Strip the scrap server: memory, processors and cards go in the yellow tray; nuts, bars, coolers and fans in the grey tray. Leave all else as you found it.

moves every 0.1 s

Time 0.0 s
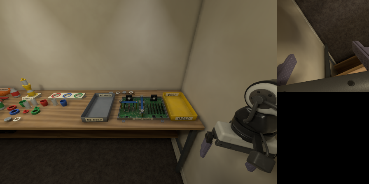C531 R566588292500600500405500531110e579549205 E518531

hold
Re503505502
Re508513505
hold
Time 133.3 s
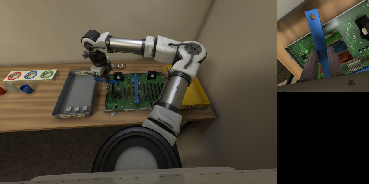C554 R453617351500600500526500596019e541558327 E498554

R463507502500519500500
R463509502500519500500
R463509502500519500500
R463509502500519501500e468505511
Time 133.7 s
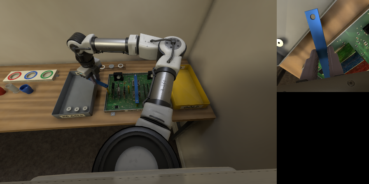C554 R438620351501600499551500586019e526558333 E498554

R464509501500520501500e467506510
R464509501500520500500e465506509
R463509502501519500500
R463509502501519500500
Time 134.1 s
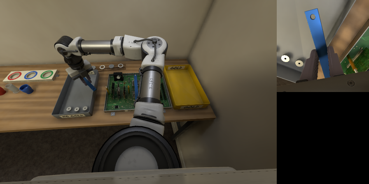C554 R424624352501600499572500569019e512560337 E498554

R463509502500519501500
R464510502500519501500
R465512502500519500500
R466514502500519500500
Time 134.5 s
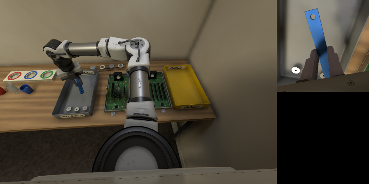C554 R409628353501600499588500547019e498562338 E498554

R467518501500519500500
R470522501500519501500
R474526501500519500500
R482529502500518500500
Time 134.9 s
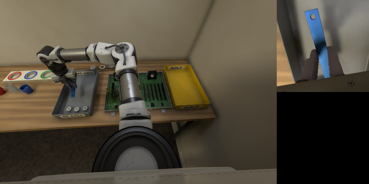C554 R397637353501600499597499522019e485567337 E498554

R489530501501515500500
R495523501501509501500
R498515500500503501510
R500506500500500500507
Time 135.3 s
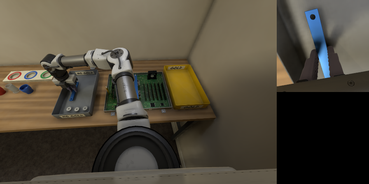C554 R394647353500600500600500508019e482572337 E498554

hold
R500500500500500500500
hold
hold
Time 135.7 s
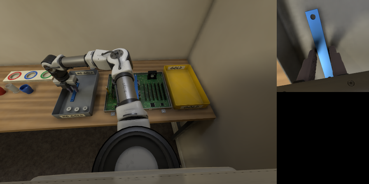C554 R394647353501600499600499508026e482572337 E498554

hold
hold
R500491500
R500479500
R502463500
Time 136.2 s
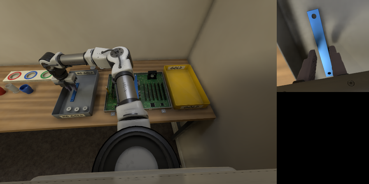C554 R394642353500600499600500508026e482570337 E498554

R507453499
R520452499
R534458500500500500503
R547471500
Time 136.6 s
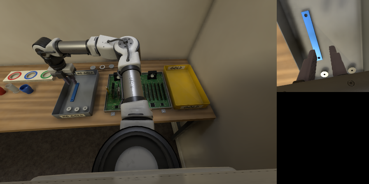C554 R404624353500600500600500508028e490560337 E498554

R554482500500500499504
R558492500e556494497
R560497500
R560501499
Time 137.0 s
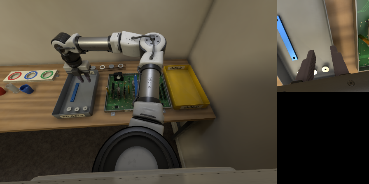C554 R427621353500600500600500508030e512557336 E498554

R560502499
R560502499499501499500
R560502500499501499503
R559502500
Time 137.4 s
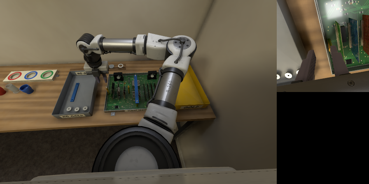C554 R451621353500600499600500507030e535556329 E498554

R559501500500500500504
R560501500
R560501500
R559501499
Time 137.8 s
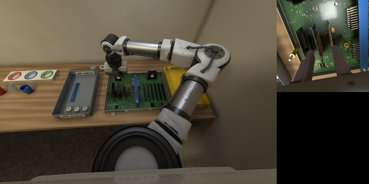C554 R475622353500600500600500507034e555556317 E498554

R558502499500501499500e540505464
R554508500
R545514500
R529516500
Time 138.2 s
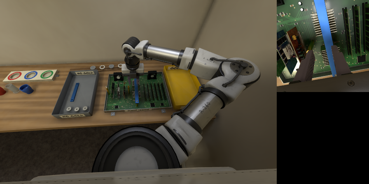C554 R495625353500600500600500507034e569558304 E498554

R513514500
R503508500
hold
R500500500
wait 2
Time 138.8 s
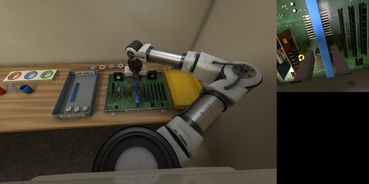C554 R497628353501600500600499507034e571560302 E498554

R500510500
R500519500
R500521500
R500515500
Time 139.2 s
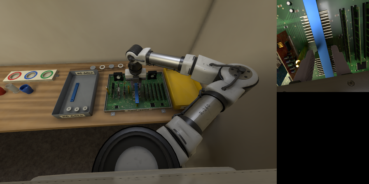C554 R496634353501600500600499507034e571563303 E498554

hold
R500503500
hold
R500500500500500500466
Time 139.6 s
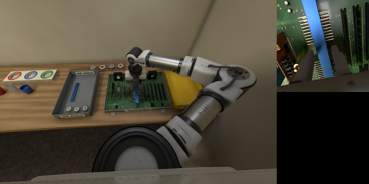C554 R496636353501600500600499507034e571564303 E498554

hold
hold
hold
hold
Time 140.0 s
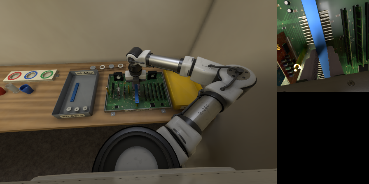C554 R496636352501600500600499507019e571564303 E498554

hold
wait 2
R500492500
R499483500
R493472500
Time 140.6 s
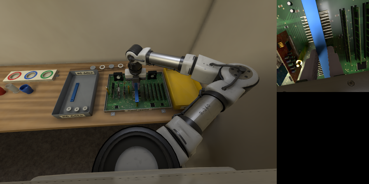C554 R496631352501600500600499507019e571562302 E498554

R484466500
R468468501
R453476502
R443487503500499501500
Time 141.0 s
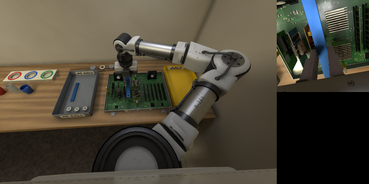C554 R482620353501600500600499507019e563555309 E498554

R440494503e459500537
R440499502
R439501502
R439502502
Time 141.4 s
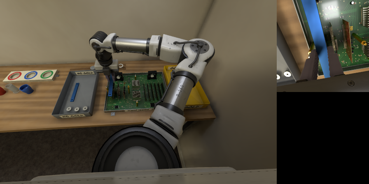C554 R458620354500600499600500507019e546555323 E498554

R440502502
R440502502
R440502503
R439503503
